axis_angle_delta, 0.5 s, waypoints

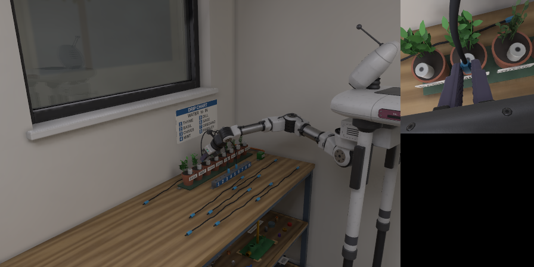R 906 293 1005, 68 14 -72, 21 -98 1, 13. Base. Camera -434 1386 1660, 75 -60 -28, -63 -77 -3

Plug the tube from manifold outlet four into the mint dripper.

position: 2.2 0.6 0.1; rotation: 0.72 -0.36 -0.59 0.3; gripper: 0.0
base: 0.0 0.0 0.0
